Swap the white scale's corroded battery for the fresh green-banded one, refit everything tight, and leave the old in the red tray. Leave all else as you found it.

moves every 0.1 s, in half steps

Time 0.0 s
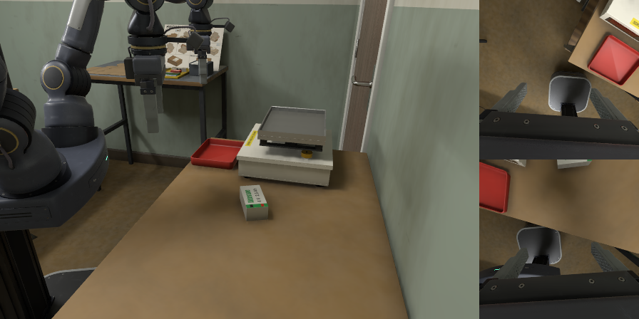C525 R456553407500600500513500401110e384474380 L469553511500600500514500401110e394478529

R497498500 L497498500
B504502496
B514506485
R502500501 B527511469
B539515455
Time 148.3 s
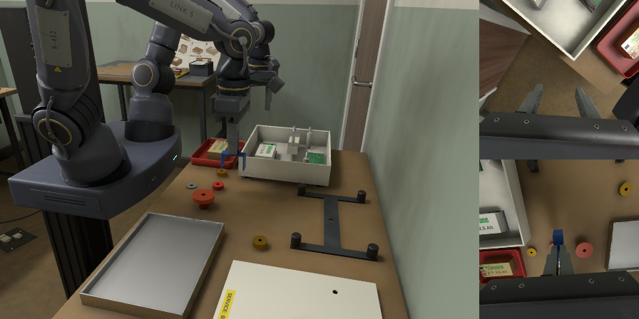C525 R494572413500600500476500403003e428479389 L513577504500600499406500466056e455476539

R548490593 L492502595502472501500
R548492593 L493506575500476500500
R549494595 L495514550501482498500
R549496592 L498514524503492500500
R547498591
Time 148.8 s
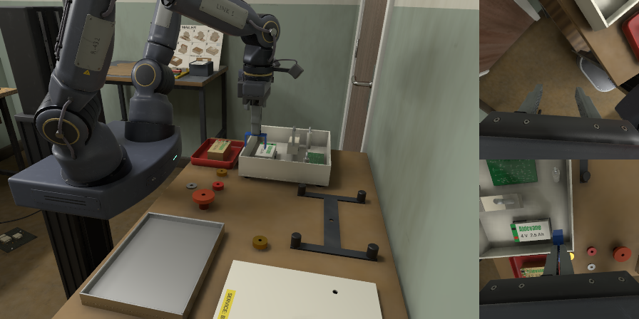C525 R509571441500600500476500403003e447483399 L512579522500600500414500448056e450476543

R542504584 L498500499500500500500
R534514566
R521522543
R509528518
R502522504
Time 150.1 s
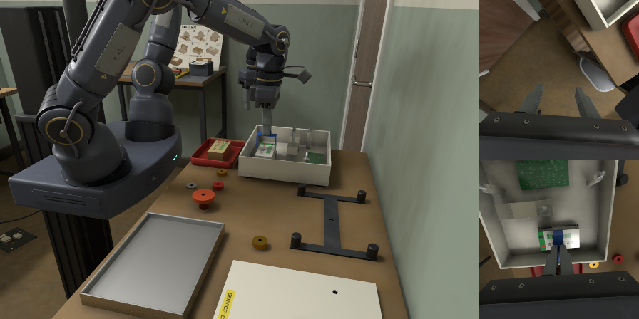C525 R516577454500600500476500403003e458489409 L512579522500600500414500448056e451476543

R497500497
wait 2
R497500500
R497502500
R497504500
R498506499
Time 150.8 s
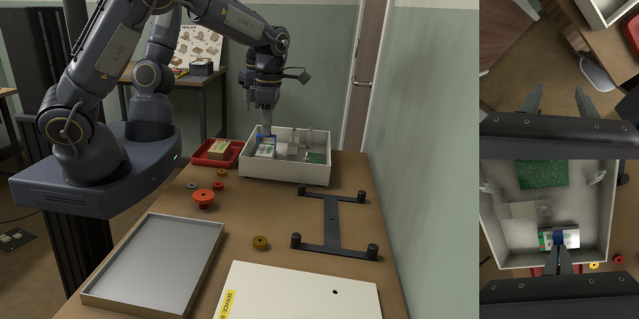C525 R516577454500600500477500403003e458489409 L512579522500600500414500448056e451476543

R498510499
R498512499
R497512500
R497512500
hold
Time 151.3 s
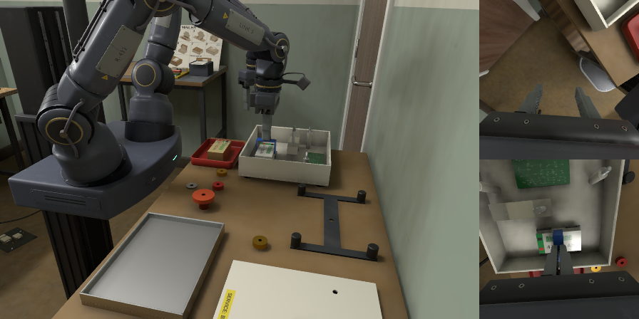C525 R516581454500600500477500403003e460490410 L512579522500600500414500448056e451476543

R498502499
hold
hold
R498506499
R498516499
R498522499
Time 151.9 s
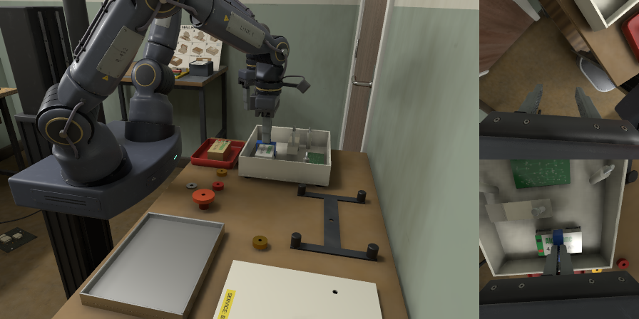C525 R516583454500600500477500403003e460491410 L511579522500600500414500448056e451476543

R496522499
R496516499
R498512499
R498512499
R498518499
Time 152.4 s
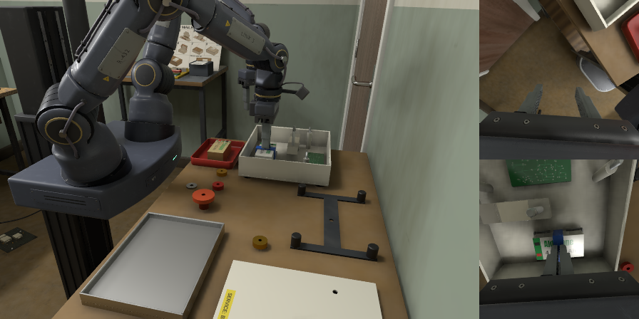C525 R516586454500600500476500403003e462492410 L511579522500600500414500448056e451476543

R498524499e512514495
R498528499e514514496
hold
hold
hold
hold
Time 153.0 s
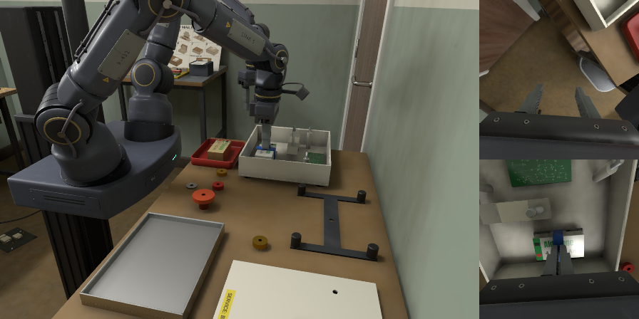C525 R516587454500600500476500403003e462492409 L511579521500600500414500448056e451476543

R498518499
R498506499
R498502499
R498498499
R498496499
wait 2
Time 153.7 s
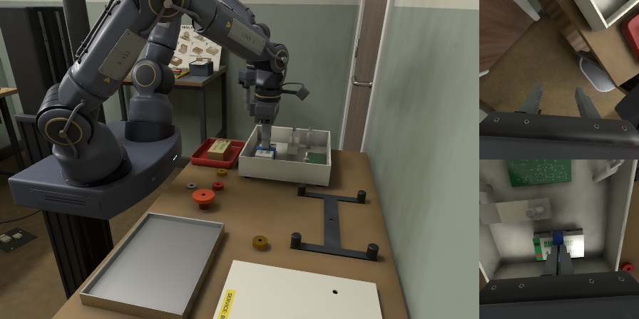C525 R516587454500600500477500403003e462492409 L512579522500600500414500448056e451476543

R498496499500500500511
hold
hold
hold
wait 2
R497492500500500500540
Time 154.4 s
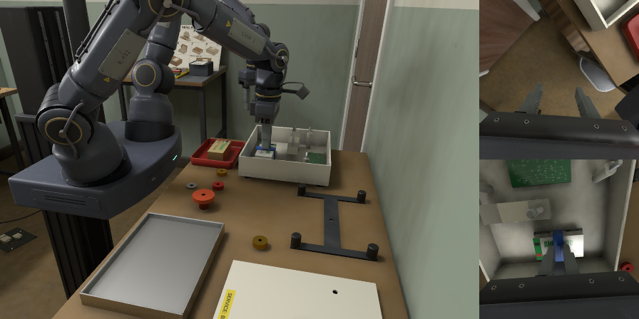C525 R516586454500600500476500403014e462492409 L512579522500600500414500448056e451476543

R497480500500500500540
R498468490500500500532
R498460470
R500468443
R499484416
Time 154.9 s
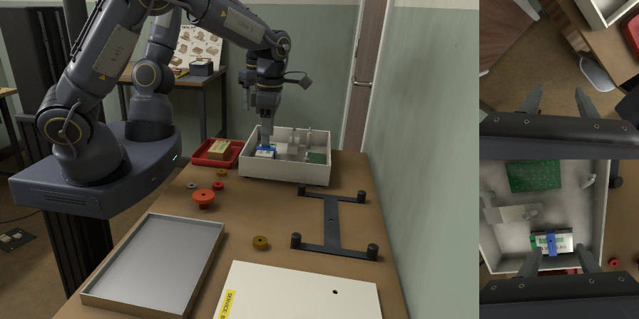C525 R516579448500600500477500403060e457489405 L511579522500600500414500448056e451476543

R499496393
R500498381
R499500378
R499502375
R499504378
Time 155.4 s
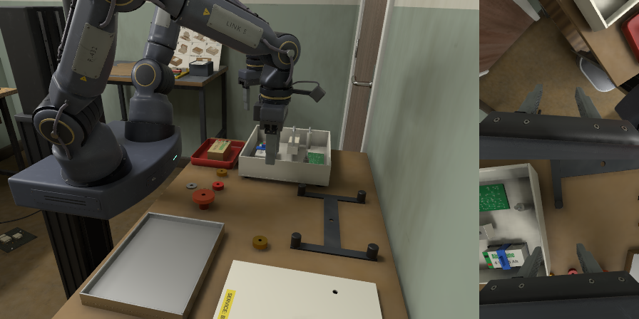C525 R516578417500600500477500403060e449488392 L511579521500600500414500448056e451476543

R501506376e481512451
R501510379500498500500
R501510382
R501510379
R499510378
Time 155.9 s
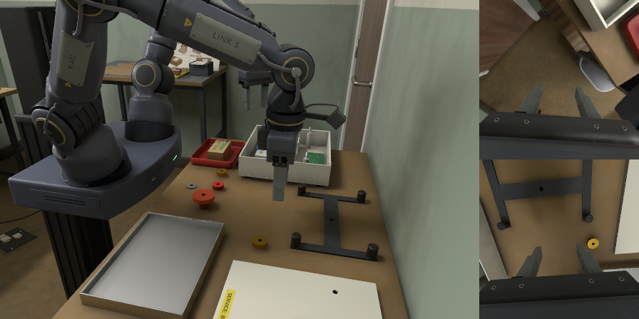C525 R517581383500600501477500403060e445492380 L511579521500600500414500448056e451476543

R500512381
R501510382
R501510379
R501510379498500499500
R500510381
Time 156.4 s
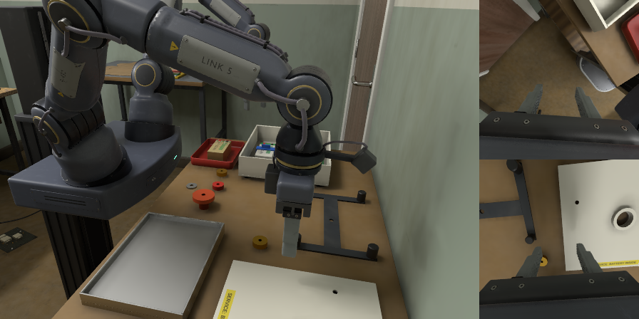C525 R518584350500600501478500403060e447500370 L511579521500600500414500448056e451476543

R500510381
R500512386
R501512400
R501512423
R500512453
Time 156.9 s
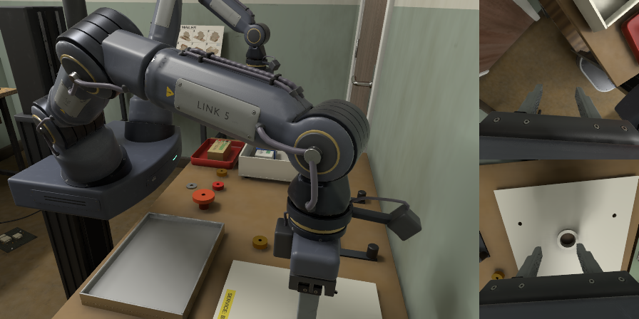C525 R518588322500600501478501403060e452515362 L511579521500600500414500448056e451476543

R499510476
R498504493
hold
hold
hold
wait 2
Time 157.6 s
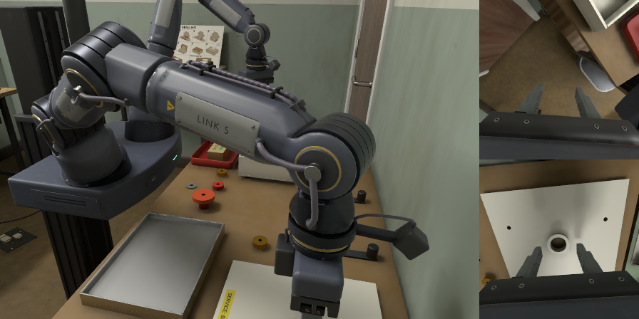C525 R518589319500600500477500403060e453518361 L511579521500600500414500448056e451476543

R499498504
hold
R500496503
hold
hold
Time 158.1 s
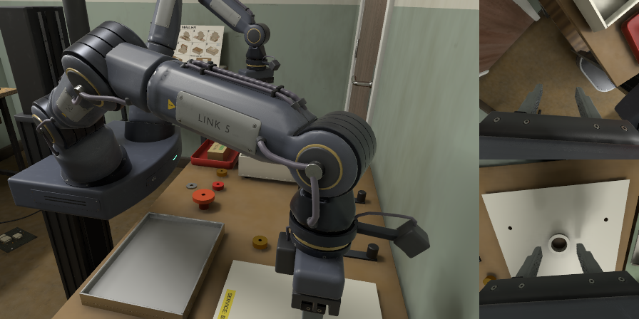C525 R519589319500600500477500403060e453518361 L511579521500600500414500448056e451476543

R499508502
R499518502
R496526502
R496530502
R499522502
